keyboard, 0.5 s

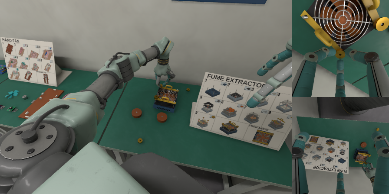R 304 211 216, 0 100 0, -79 0 62, 142, tips 0 -82 147, 71 41 147, -71 41 147. L 90 535 623, 0 100 0, -47 0 -88, 25, tips 0 21 146, 18 -11 147, -17 -10 146. Base. Head 38 46. Camera 644, 0 72 69, 100 0 0

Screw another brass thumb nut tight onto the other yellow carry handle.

L> f3 e11 x9 thumb 0 -5 0 index -5 3 0 middle 4 3 0
